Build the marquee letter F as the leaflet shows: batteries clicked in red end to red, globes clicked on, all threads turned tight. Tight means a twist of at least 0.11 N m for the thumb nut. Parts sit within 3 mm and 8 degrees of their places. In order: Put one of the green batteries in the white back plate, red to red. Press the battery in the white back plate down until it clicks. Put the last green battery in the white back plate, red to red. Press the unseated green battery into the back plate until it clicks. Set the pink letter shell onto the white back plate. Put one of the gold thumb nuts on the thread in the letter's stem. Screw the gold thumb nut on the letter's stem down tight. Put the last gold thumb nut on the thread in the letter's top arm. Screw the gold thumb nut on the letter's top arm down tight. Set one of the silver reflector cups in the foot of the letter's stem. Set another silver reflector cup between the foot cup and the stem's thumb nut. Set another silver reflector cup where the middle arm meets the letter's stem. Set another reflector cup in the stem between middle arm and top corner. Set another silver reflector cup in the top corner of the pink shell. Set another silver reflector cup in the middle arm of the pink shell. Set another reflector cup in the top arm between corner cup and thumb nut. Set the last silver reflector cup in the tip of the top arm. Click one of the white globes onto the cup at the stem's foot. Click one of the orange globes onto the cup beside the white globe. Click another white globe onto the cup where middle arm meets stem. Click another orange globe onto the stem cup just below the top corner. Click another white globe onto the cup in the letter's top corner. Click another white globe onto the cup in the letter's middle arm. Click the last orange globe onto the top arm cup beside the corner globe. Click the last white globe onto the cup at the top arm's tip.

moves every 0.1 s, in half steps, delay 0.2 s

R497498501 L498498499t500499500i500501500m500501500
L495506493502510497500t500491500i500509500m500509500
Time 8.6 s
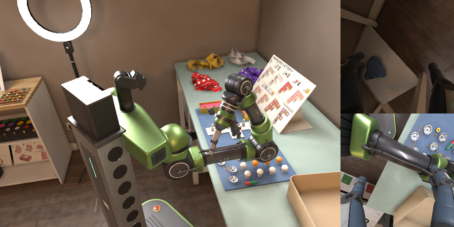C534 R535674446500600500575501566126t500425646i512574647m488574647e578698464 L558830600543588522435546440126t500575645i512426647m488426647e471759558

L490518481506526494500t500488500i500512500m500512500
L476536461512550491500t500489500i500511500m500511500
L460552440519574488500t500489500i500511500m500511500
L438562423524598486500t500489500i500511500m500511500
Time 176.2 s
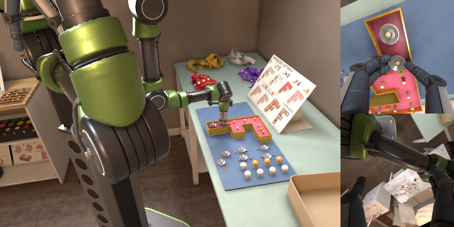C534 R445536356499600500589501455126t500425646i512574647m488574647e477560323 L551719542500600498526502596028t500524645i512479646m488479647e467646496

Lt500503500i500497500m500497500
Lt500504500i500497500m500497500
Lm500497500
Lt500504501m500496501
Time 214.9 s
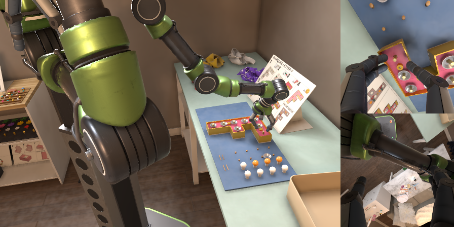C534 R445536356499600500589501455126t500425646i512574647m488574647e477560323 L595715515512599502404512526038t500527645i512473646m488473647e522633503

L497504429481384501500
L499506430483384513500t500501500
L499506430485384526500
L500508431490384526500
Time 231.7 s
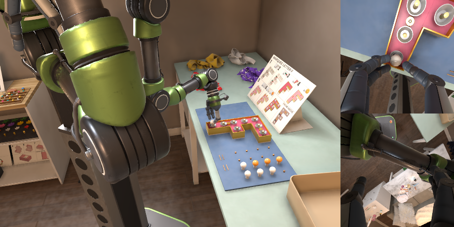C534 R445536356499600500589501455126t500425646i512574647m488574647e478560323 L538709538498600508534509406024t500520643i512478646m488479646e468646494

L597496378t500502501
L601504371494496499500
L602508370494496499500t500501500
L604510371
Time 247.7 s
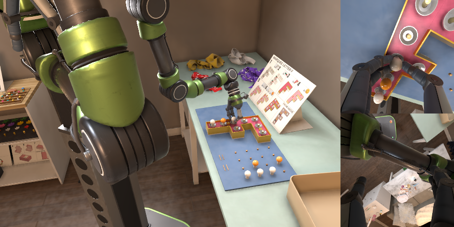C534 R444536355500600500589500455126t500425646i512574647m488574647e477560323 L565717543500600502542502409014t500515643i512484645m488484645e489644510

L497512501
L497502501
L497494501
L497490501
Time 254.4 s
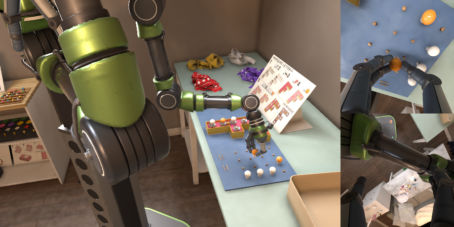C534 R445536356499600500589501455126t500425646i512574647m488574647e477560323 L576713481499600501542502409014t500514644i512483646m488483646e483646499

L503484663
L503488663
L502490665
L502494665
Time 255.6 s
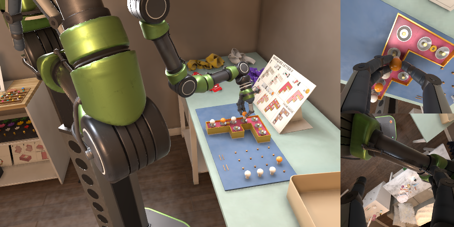C534 R445536356499600500589501455126t500425646i512574647m488574647e477560323 L579709544499600501542502409014t500515644i512483646m488483646e499641515

hold
hold
L499510502
L499524502
L499534502
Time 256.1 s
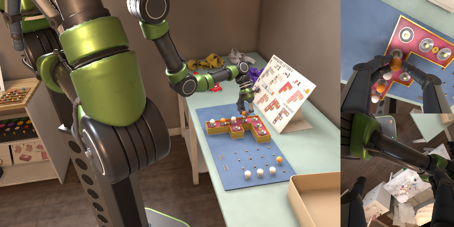C534 R445536356499600500589501455126t500425646i512574647m488574647e477560323 L579709545499600502542502409014t500515644i512483646m488483646e500641515

L497538501
L497536501
L497534501
L499528502
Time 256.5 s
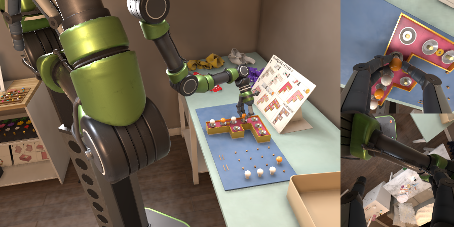C534 R445536356499600500589501455126t500425646i512574647m488574647e477560323 L579715545499600501542502409014t500515644i512483646m488483646e501641516

L497524501
hold
L497520501t500473486m500522491
L497510501
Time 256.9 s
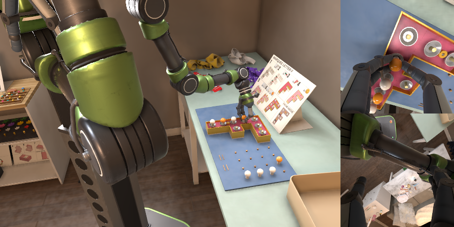C534 R444536355500600500589500455126t500425646i512574647m488574647e477560323 L579717545499600502542502409014t500515644i512484646m488483646e502640516

L497500501
L497494501
L497488501
L497488501
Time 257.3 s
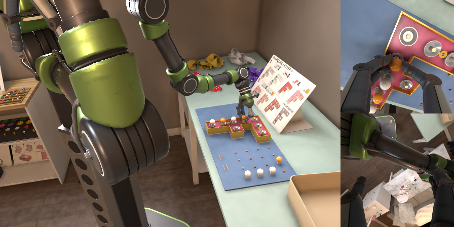C534 R445536356499600500589501455126t500425646i512574647m488574647e478560323 L579717545499600502542502409014t500515644i512484646m488483646e501641516

hold
hold
hold
hold
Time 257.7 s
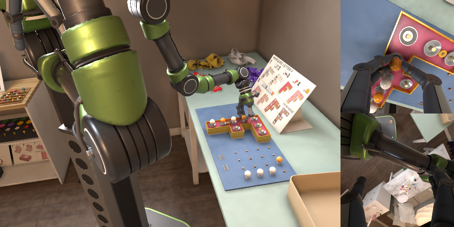C534 R445536356499600500589501455126t500425646i512574647m488574647e477560323 L579716545499600502542502409014t500515644i512484646m488483646e501641515

hold
L500498500t500477489i500519493m500519493
L500502500t500491497i500508498m500507498
Lt500501500i500499500m500499500
L497494501t500502500i500498500m500498500
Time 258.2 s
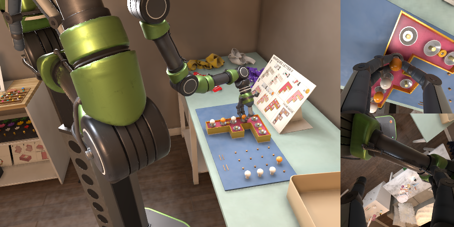C534 R445536356499600500589501455126t500425646i512574647m488574647e477560323 L579716545499600502542502409015t500515644i512483647m488483646e501641516

L496472500t500503499i500497499m500497499
L497450494t500503499i500497499m500497499
L502438469t500503500
L506442437t500504500i500497500m500498500
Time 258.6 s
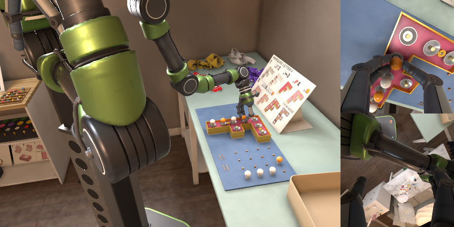C534 R445536356499600500589501455126t500425646i512574647m488574647e477560323 L579714545499600502542502409021t500518644i512480647m488480646e500641515

L514460395t500503501m500499501
L518480363t500503501
L521496342
L524504334
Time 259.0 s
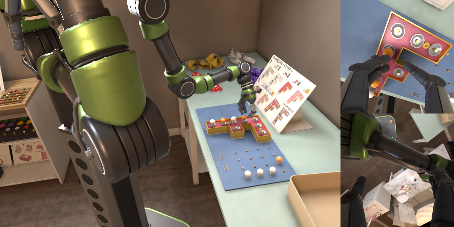C534 R445536356499600500589501455126t500425646i512574647m488574647e477560323 L581706534499600502542502409028t500522645i512477646m488477646e496643509

L524506334
L522508333
L522512333
L523514331
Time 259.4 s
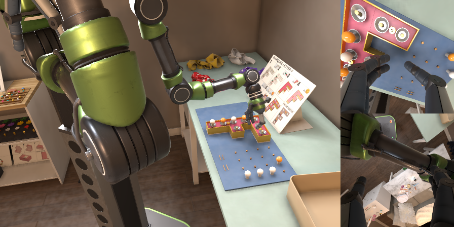C534 R445536356499600500589501455126t500425646i512574647m488574647e477560323 L585706507498600503542503409029t500524645i512477646m488477647e493644503

L525520332
L525524335499500497500
L522530349
L518536368
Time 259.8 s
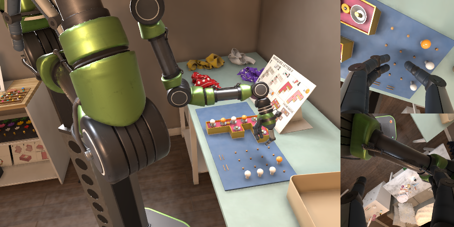C534 R445536356499600500589501455126t500425646i512574647m488574647e477560323 L588709480498600502542503409029t500524645i512477646m488477647e496644497

L513538404
L507538439
L503526470
hold
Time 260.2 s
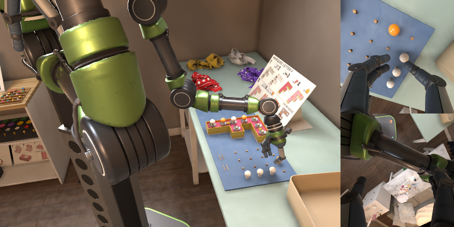C534 R445536355499600500589501455126t500425646i512574647m488574647e477560323 L591714459499600503542503409029t500524645i512477646m488477647e501642493

hold
hold
hold
L501506503500502500500
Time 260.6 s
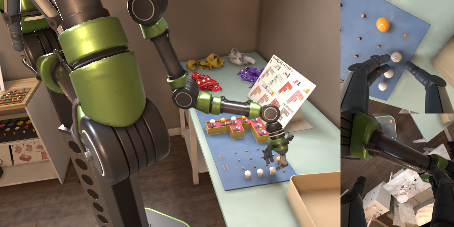C534 R445536356499600500589501455126t500425646i512574647m488574647e477560323 L591717457499600502542502409029t500524645i512477646m488477647e502642492

L500514504
L500528504
L498538503499500502500
L497538501
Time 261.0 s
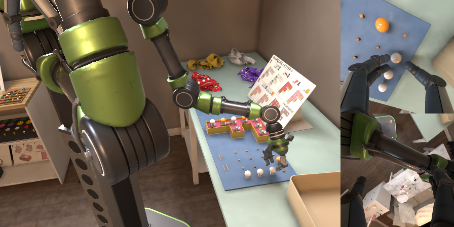C534 R445536356499600500589501455126t500425646i512574647m488574647e477560323 L591719457499600502542503409029t500524645i512477646m488477647e503642492

L497532501
hold
L499508502
hold
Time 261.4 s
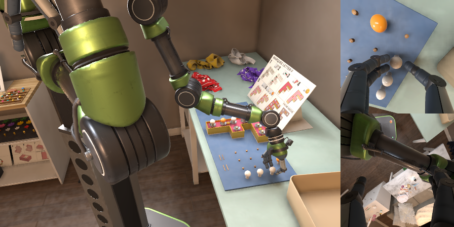C534 R445536356499600500589501455126t500425646i512574647m488574647e477560323 L591725457498600502542503409029t500524645i512477646m488477647e505641491

hold
hold
Lt500496500i500504500m500505500
hold
Lt500496500i500504500m500505500
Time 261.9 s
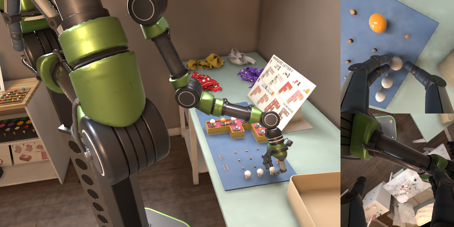C534 R445536356499600500589501455126t500425646i512574647m488574647e477560323 L591725457498600502542503409028t500523645i512478646m488478647e505641491

Lt500496500i500504500m500505500
Lt500496500i500504500m500505500
Lt500501500i500504500m500501500
Lt500495498i500503499m500505498
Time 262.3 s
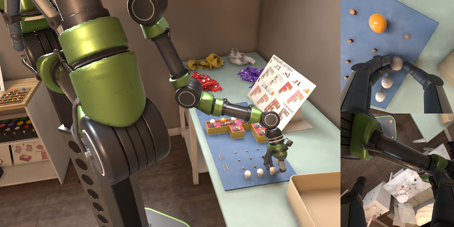C534 R445536356499600500589501455126t500425646i512574647m488574647e477560323 L591725457499600502542503409019t500519646i512482646m488483647e505641491

Lt500483493i500511496m500513495
Lt500473487i500519492m500521491
Lt500472485i500522490m500524489
L499486502
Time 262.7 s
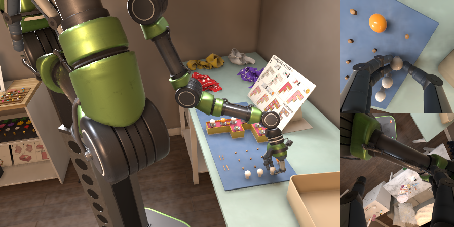C534 R445536356499600500589501455126t500425646i512574647m488574647e477560323 L591725457498600502542503409015t500516644i512483646m488484647e505641491

L499464502i500523490
L499444522t500475487
L498432559
L498438600
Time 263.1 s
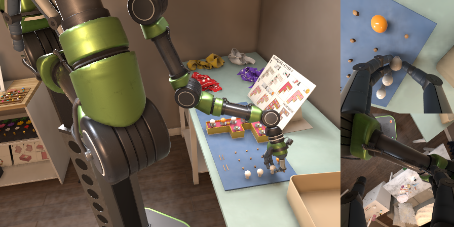C534 R445536356499600500589501455126t500425646i512574647m488574647e477560323 L591722457499600502542502409014t500515644i512483646m488484647e504641492

L500450633500500500500
L499464651
L501476660
L500482661
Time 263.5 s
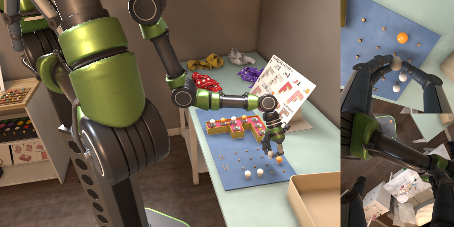C534 R445536356499600500589501455126t500425646i512574647m488574647e477560323 L592712476499600502542502409014t500515644i512483646m488484647e499643497

L500488661
L499490663
L499492663
L499494663
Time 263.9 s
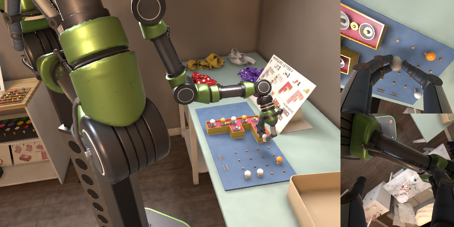C534 R445536356499600500589501455126t500425646i512574647m488574647e477560323 L593710502499600501542502409014t500515644i512483646m488484647e501642503

L499496663
L498496656
L500496645
L498496621
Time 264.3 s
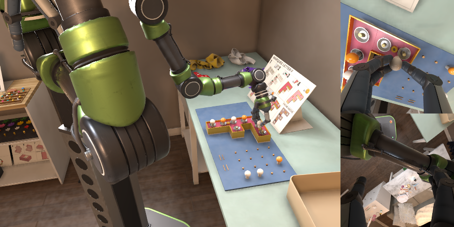C534 R445536356499600500589501455126t500425646i512574647m488574647e477560323 L593709528499600501542502409014t500515644i512483646m488484647e507639512

L498498591
L498498559t500476488i500524489m500525488
L498498531
hold
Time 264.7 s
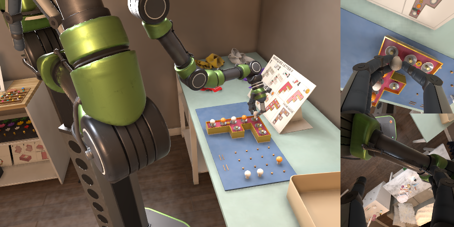C534 R445536356499600500589501455126t500425646i512574647m488574647e477560323 L594709545499600502542502409014t500515644i512483646m488484647e512636520

hold
hold
hold
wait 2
L498498499
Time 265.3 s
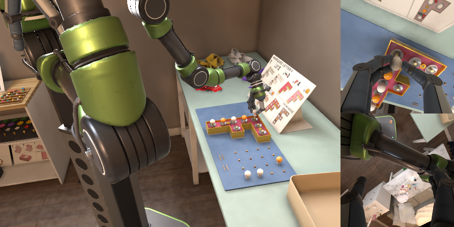C534 R445536356499600500589501455126t500425646i512574647m488574647e477560323 L594709546499600502542502409014t500515644i512483646m488484646e513635520

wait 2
L498512499
L497524501
L497534501
L499536502
L499536502
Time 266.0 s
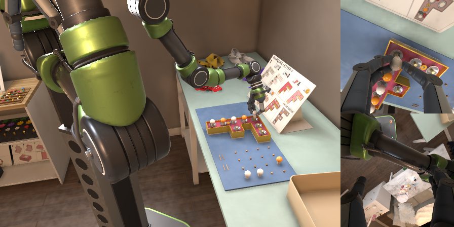C534 R445536356499600500589501455126t500425646i512574647m488574647e477560323 L594712546499600502542502409014t500515644i512483646m488484646e514635521

L497538498
L498528499
L497524498
hold
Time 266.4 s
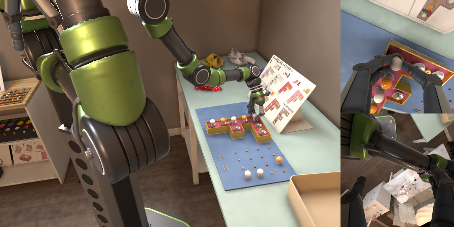C534 R445536356500600500589501455126t500425646i512574647m488574647e477560323 L594717546499600502542503409014t500515644i512484646m488485646e515634522

Lt500474486i500522491m500523490
L497512501
L496502500
L496494500
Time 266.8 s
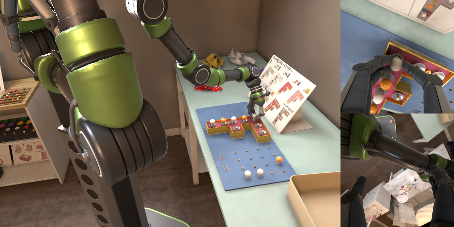C534 R444536355500600500589500455126t500425646i512574647m488574647e478560323 L594717546499600503542503409014t500515643i512484646m488485646e516633522

L496490500
L497488501
hold
hold
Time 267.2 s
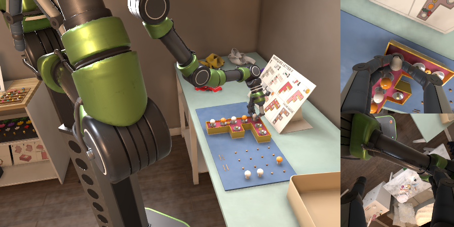C534 R445536356499600500589501455126t500425646i512574647m488574647e478560323 L594716546498600503542503409014t500515643i512484646m488484646e515634521

hold
L498494499
hold
Lt500480491i500517494m500518493
